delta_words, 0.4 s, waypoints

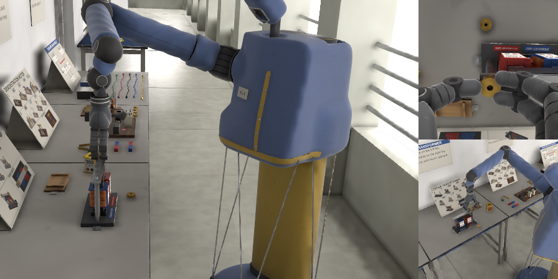R -331 624 1592, 0 100 0, 7 0 -100, 16, tips 0 -20 158, 15 18 159, -15 18 160. Base. Camera 780, 1 33 95, 100 -4 0

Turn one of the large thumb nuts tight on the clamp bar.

R right 1 cw 25 close 15t500511494i500492496m500487494 B500500500
